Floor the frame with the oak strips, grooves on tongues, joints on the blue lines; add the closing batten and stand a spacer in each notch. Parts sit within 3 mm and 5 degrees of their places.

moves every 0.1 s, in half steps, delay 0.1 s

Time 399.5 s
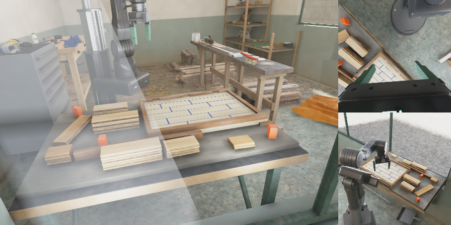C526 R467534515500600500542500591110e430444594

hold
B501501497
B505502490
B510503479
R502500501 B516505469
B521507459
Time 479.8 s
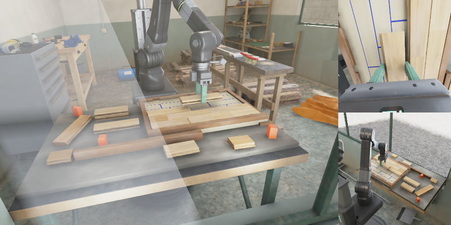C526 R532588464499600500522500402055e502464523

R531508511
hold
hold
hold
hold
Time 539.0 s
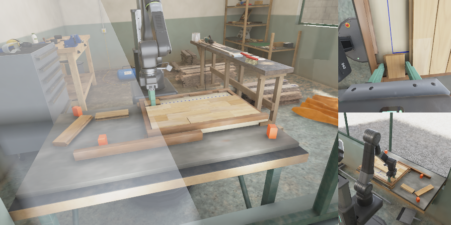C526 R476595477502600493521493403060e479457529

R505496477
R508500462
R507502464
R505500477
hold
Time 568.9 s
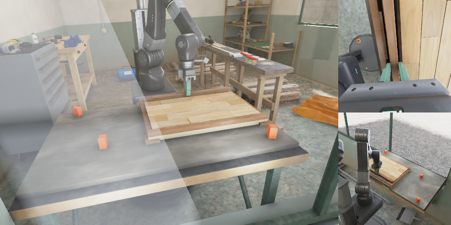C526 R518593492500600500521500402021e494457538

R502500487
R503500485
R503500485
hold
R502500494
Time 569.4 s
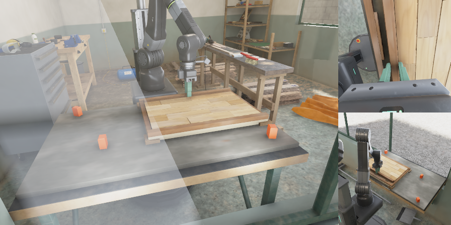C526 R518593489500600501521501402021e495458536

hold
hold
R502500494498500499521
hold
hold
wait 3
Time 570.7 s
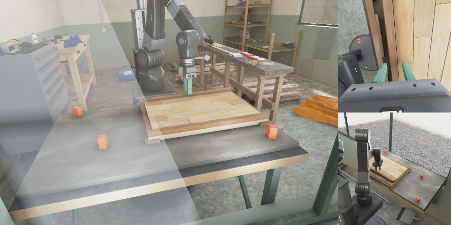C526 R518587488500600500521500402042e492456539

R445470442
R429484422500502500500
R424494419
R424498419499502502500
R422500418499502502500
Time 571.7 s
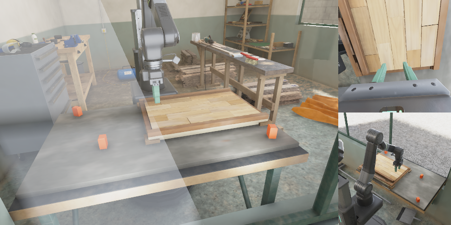C526 R481582450500600500517500402046e482461520

R424500419500504500500
R424500419
R424500419499502502500
R425500422499502502500
R425498422
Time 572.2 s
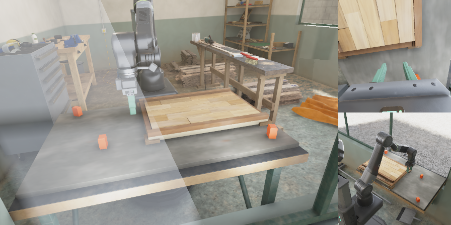C526 R461582428500600501515501401046e475468504

R425500422497504501500
R426506420
R433510430
R448514444
R467510466
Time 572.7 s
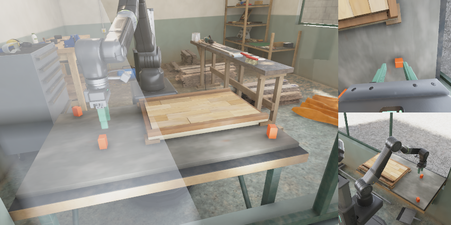C526 R442584408500600500513500401046e465480488

R485504486
R498500499
hold
R503498502500502500500
hold
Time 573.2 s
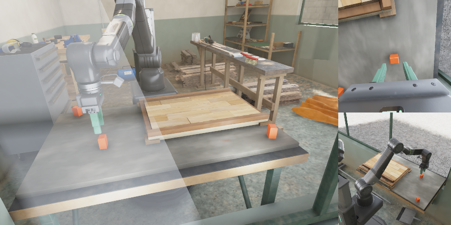C526 R439585405500600500513500401046e463484484

R502498501500500500500
R501510503
R502530504
R504542505
R505542503
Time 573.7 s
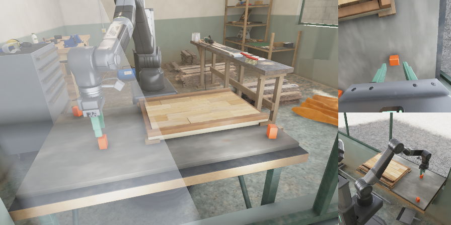C526 R439589405500600500512500401046e463486483

R503530502
R502516501
R501506503500500500460
R501502503500500500460
R501500503500500500460
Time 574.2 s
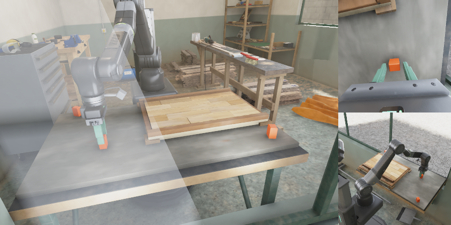C526 R439595405500600500512500401046e463488480

hold
R501498503500500500460
hold
R501482503
R502456504
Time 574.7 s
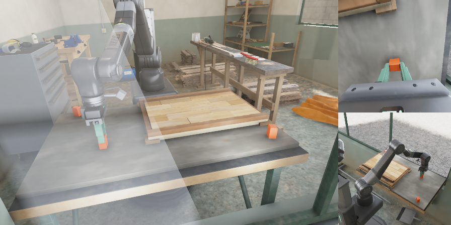C526 R439595405500600501512500401029e463488480

R510432521499494502500
R524418547499484502500
R537428575500470500500
R546454595501456498500
R552482606501444498500
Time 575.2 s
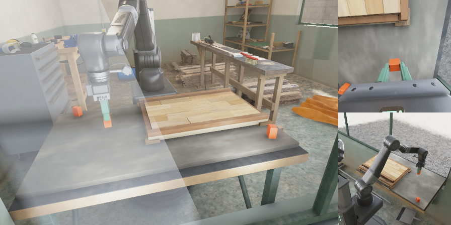C526 R445579416500600500528500404029e466477492

R554494612500434500500
R554498612502430501500
R554498612502426501500
R555498610500424500500
R554498612501424498500
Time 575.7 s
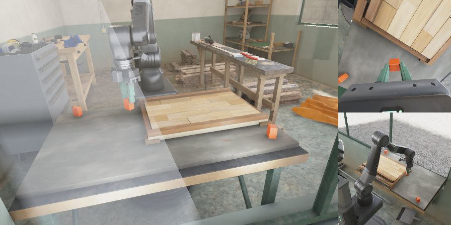C526 R459578445500600500579500439029e472462514

R552498611501424498500
R553500609500428500500
R555502610502434501500
R554504612503440499500
R546508597501452498500
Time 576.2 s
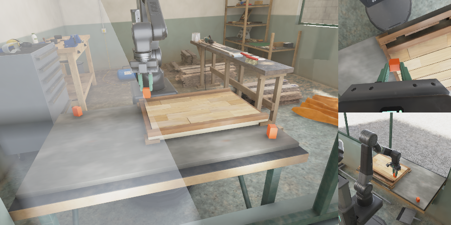C526 R474578474499600500600501500029e476455538

R535514578501468498500
R523520549501482498500
R511526519
R505524503
R501518498
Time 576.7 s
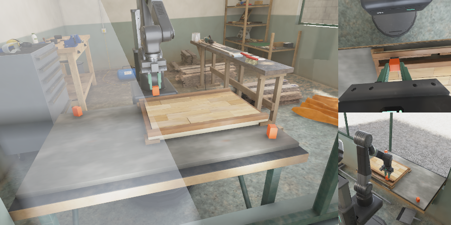C526 R480583488500600500598500521029e476453548

R500510500
hold
hold
hold
R498508499499500502500
R498516496
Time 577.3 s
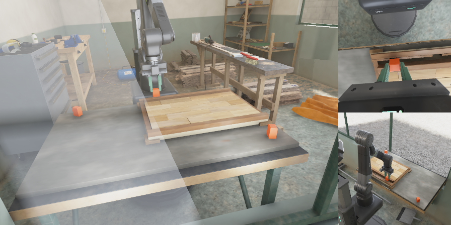C526 R480585488500600500598500521029e477453545

R499520497
R498518499
R499514502
R500512500
hold
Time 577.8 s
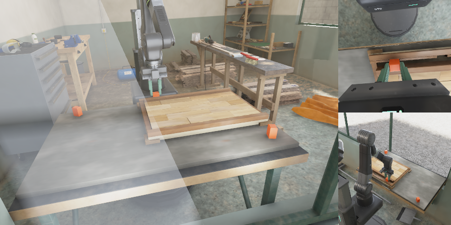C526 R480590488500600500598500521029e478454540

hold
R499500502
hold
R499500502500500500517
hold
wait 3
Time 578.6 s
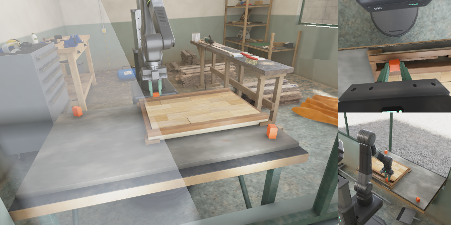C526 R480590488500600500598500521034e479455539

hold
R500498500
R500484500
R498470499
R485460497500502500500
R468462494500504500500
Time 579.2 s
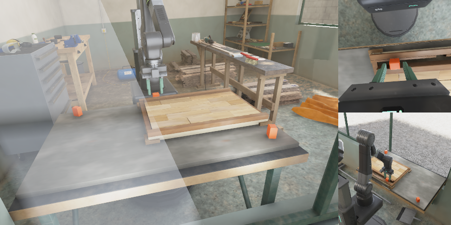C526 R480587488500600500598500521046e478454542

R437472487500508500500
R409484481500514500500
R396492477500520500500
R394496479502522501500
R394500479501524503500
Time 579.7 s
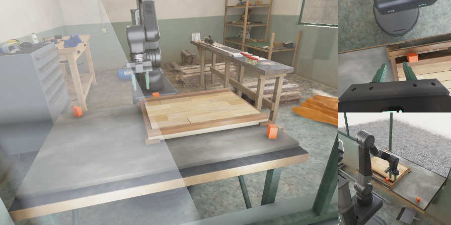C526 R462581484501600500599499511046e472453545

R393500478499526502500
R392500479499526502500
R392500479499528502500
R394500479501528503500
R394500479501526503500
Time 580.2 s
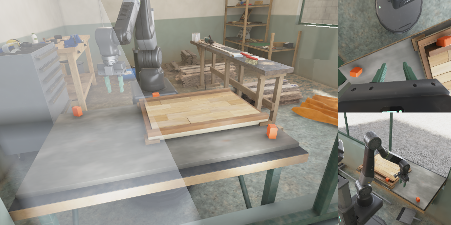C526 R434581478501600500599499488046e465455535

R394502479500524500500
R394502479500524500500
R394506479501522503500
R399510479501518503500
R418516482499514502500
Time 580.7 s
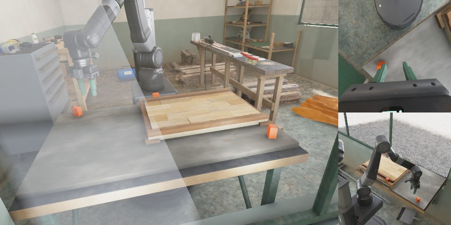C526 R406581473500600500594500466046e451460524

R441518488499510502500
R470512495
R491504499
hold
hold
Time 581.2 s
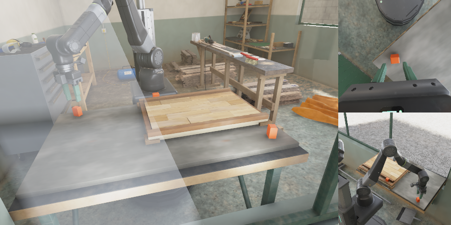C526 R392585470500600500591500459046e443465518

R502498501
hold
R503496502
hold
R503498502
hold
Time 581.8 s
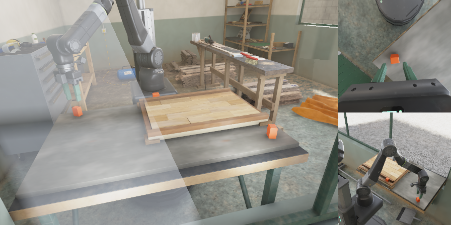C526 R392584470500600500591500459046e443465518

hold
R502522501500498500500
R503544502
R503550502500498500500
R503538502
R502524501
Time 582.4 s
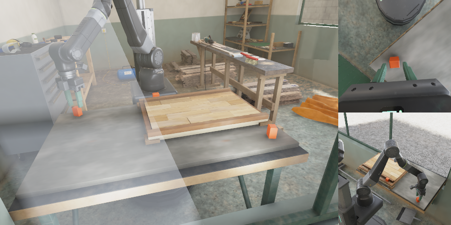C526 R393593470500600500592500460046e441467514

R500512500
R502504501
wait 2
R502498501500500500460
R502498501500500500460
R501500503500500500460
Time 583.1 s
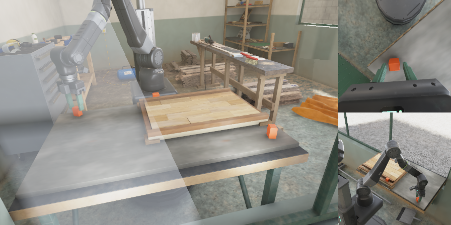C526 R393595470500600500592500460046e440469512

hold
R502500501500500500471
hold
R502494501
R502474501
R506448502
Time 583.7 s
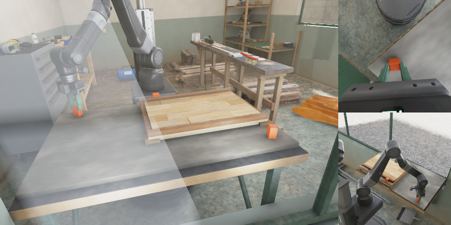C526 R393595470500600500592500461029e440469512

R524424499500498500500
R546412499500496500500
R574426501500494500500
R594452502500490500500
R607476501500488500500
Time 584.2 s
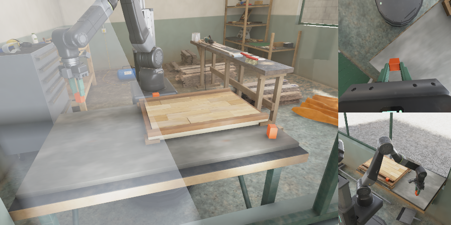C526 R402578469500600500593500463029e450461523

R610492503501486498500
R611498506499486497500
R612500509498484499500
R614500512500482500500
R613500514501482498500
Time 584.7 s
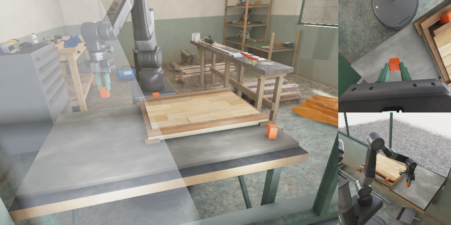C526 R430575470499600500597500475029e464456533

R611498517499482497500
R610500522498480499500
R611500525500480500500
R611500525501480498500
R608500528499480497500
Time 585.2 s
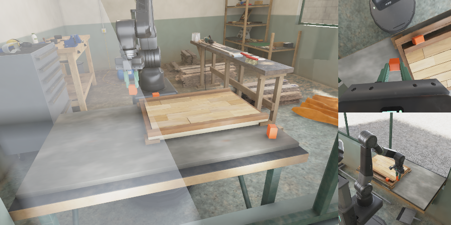C526 R460575475499600500600501492029e472454542

R608500532499482497500
R607498534501482498500
R607500537501482498500
R605502540501484498500
R604504542501486498500
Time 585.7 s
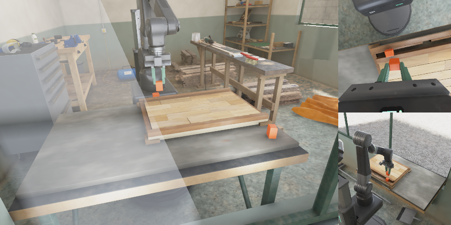C526 R488575484499600500600501509029e476453550

R603510544501486498500
R597518545499488497500
R579526537499492497500
R555530526501496498500
R527530513
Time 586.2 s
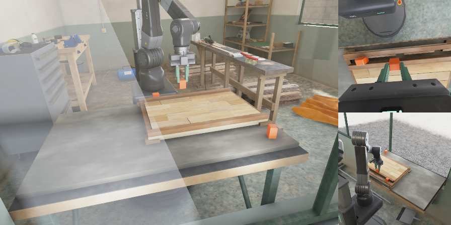C526 R513578495499600499598501520029e481453550

R509530504
R500522500
R498514499
R500506500
R500502500
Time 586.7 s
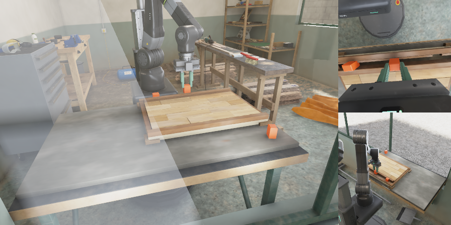C526 R517585496500600500598500521029e487454546

hold
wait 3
R497500501
hold
R497500501
R498500499
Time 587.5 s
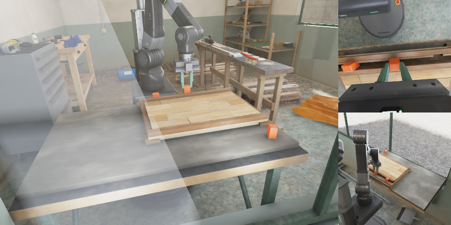C526 R517585496500600500598500521029e487454546

hold
hold
R499506497
R501514496
R501518496
R499518497
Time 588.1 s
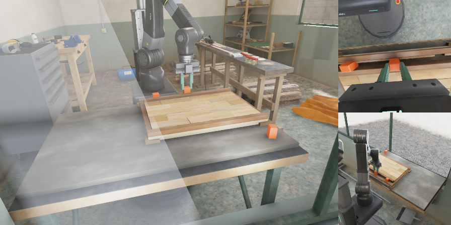C526 R517587495500600500598500521029e489455544

R500514500
R499512502
hold
hold
hold
R500502500500498500517
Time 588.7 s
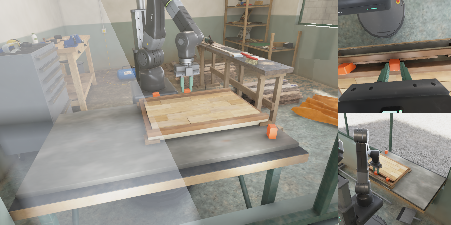C526 R517590495500600500598500521029e491456542

hold
hold
hold
hold
hold
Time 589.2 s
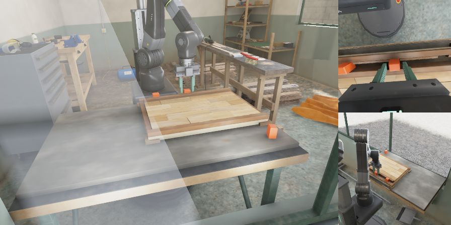C526 R517590495500600500598500522046e492456541

R497490501
R497474501
R505462492
R517458478500502500500
R538466453500504500493
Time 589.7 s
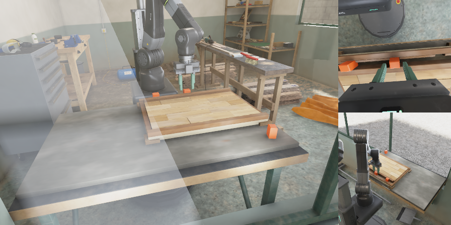C526 R517586495500600500598500522046e489455544

R559478424500508500500
R575492403500510500500
R580498397500512500500
R580500397498512499500
R579498398498512499500
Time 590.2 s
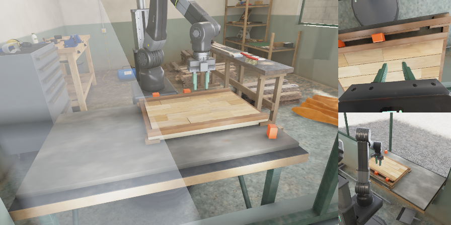C526 R533581474500600501599500514039e499459533

R577498400498514499500
R577500400498514499500
R579500398498514499500
R579498398498514499500
R577498400498514499500
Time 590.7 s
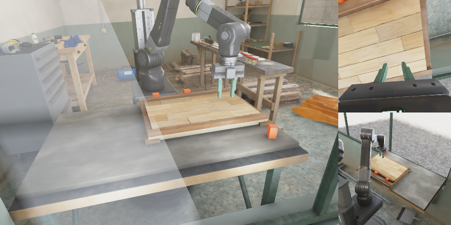C526 R554581447500600500600500502039e514473514

R577498400498514499500
R577500400498512499500
R577506397498510499500
R568512411499508497500
R553518430499506497500
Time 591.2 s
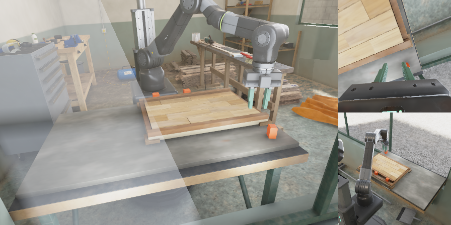C526 R575582420499600500600501490039e529496496

R534514455498504499500
hold
R502498497
hold
hold
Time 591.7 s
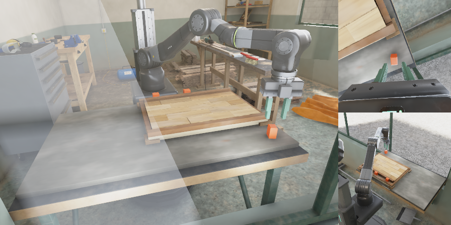C526 R584585410500600500599500487039e536513488

R496520502
R493542503500502500500
R494546501
R497536501
R499522502
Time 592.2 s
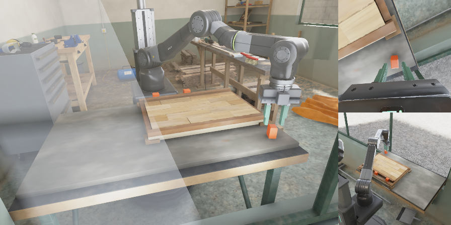C526 R583592409499600500599501486039e536515487

R498512503499500497461
hold
R497498501500500500500
hold
hold
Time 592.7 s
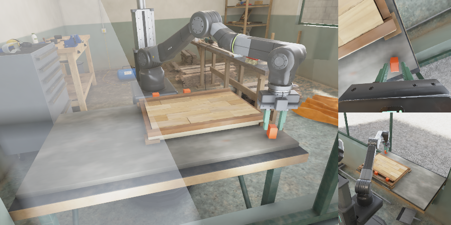C526 R583595409500600500599500486025e536515487

hold
R498494503
R497470505
R494440513500502500500
R486420539498510499500
R476418570500518500500
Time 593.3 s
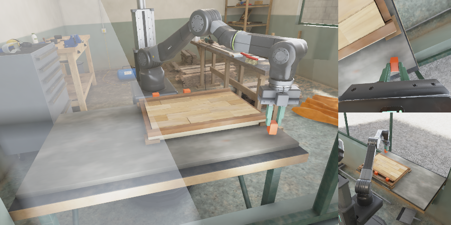C526 R583590410500600500599500486022e535512488

R466440600500528500500
R460472615500538500500
R459492624502544501500
R459498624502550501500
R459500624502554501500
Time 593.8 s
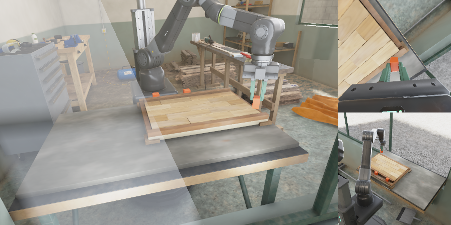C526 R575578436500600499591499459022e526484507

R459498624501554498500
R459498624501556498500
R459498624502556501500
R459500624502554501500
R458500623502550501500
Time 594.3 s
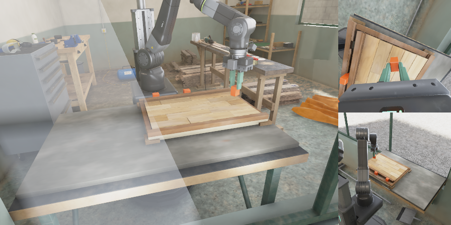C526 R565578468500600499560499420022e515467527

R458502623500546500500
R460506620501540498500
R467510598501530498500
R474516572502520501500
R488524537
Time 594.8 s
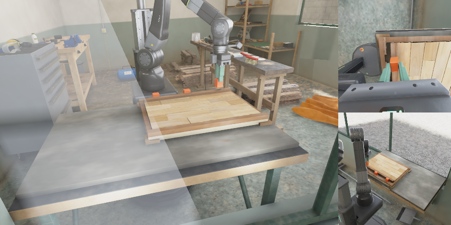C526 R555579499501600499525499403022e503458544

R497526512
R500522500
R498514499
R497506501
hold
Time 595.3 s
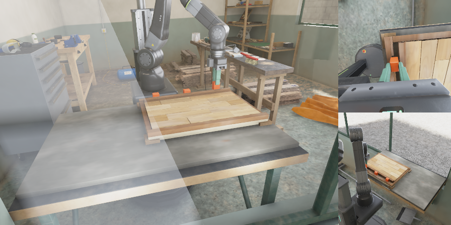C526 R554585504500600500521500402022e505459545

hold
hold
R499504494
R500512493
R499516494
R498516499
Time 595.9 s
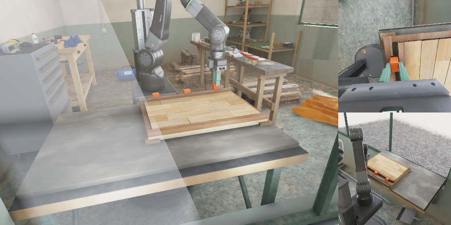C526 R554587503500600500521500402022e506459544

R497514501
R499512502
hold
hold
hold
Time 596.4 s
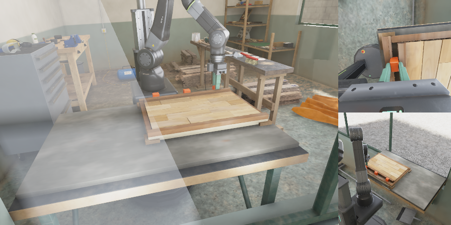C526 R554590503500600500521500402022e509461543

R498500499501500498517
hold
hold
hold
hold
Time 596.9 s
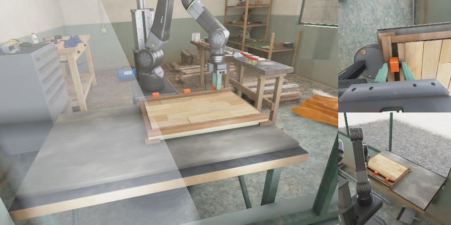C526 R554590503500600500521500402039e509461542

R497498501
R497490501
R497476501
R498452499
R497428501
R497412501500500500540
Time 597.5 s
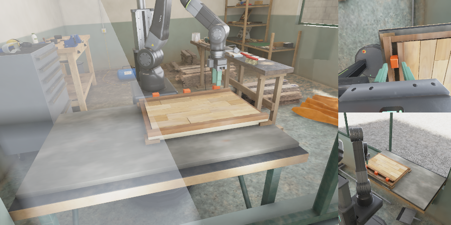C526 R554583503500600500521500402039e505459544

R499404502500500500540
R499412502500500500540
R497426501500500500540
R498450499499500502540
R498478499499500502540
